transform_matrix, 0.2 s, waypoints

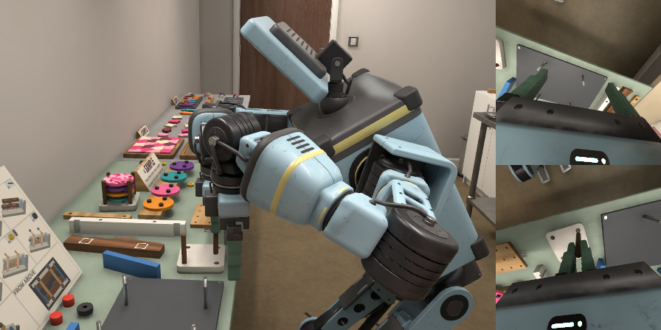R 419 99 118, 0 0 -100, 14 99 0, 11. L 401 384 202, 0 0 -100, 0 100 0, 110. Base. Camera 448 1102 604, -10 -94 -32, -100 10 2
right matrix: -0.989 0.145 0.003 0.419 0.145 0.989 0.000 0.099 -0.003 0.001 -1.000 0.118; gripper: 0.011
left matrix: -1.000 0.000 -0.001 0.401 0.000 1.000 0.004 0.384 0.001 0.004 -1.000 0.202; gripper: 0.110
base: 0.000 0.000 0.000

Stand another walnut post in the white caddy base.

right matrix: -0.989 0.145 0.003 0.418 0.145 0.989 0.000 0.099 -0.003 0.000 -1.000 0.115; gripper: 0.000
left matrix: -1.000 0.000 0.000 0.401 0.000 1.000 0.004 0.384 0.000 0.004 -1.000 0.202
